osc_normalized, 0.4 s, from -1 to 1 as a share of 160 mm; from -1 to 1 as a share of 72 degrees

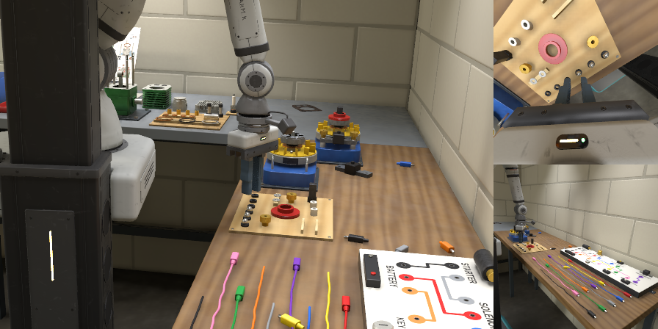R 59 -335 56, 0 0 -100, -77 63 0, 20. Base. Camera -1195 -299 473, 96 -2 -28, -1 -100 4

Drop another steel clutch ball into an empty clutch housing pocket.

[-0.035, 0.010, -0.032, 0.000, 0.000, 0.000, 0.64, 0.000, 0.000, 0.000]
